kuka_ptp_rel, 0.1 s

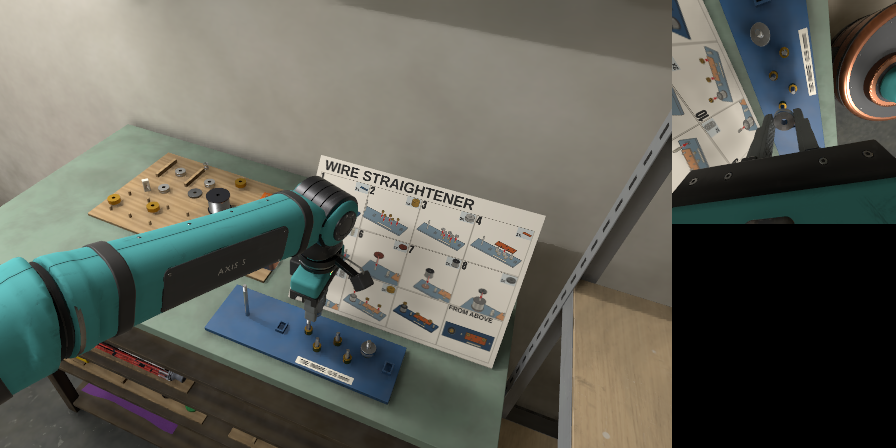R joints 41 -5 110 1 74 -108, 472 -350 105, 0 1 -100, -92 40 0, 27. Camera -41 -347 763, 74 -4 -67, 1 -100 7

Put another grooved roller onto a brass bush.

PTP_REL {A1 1.53, A2 0.40, A3 0.38, A4 0.04, A5 -0.82, A6 -1.76}
GRIP(18.4)
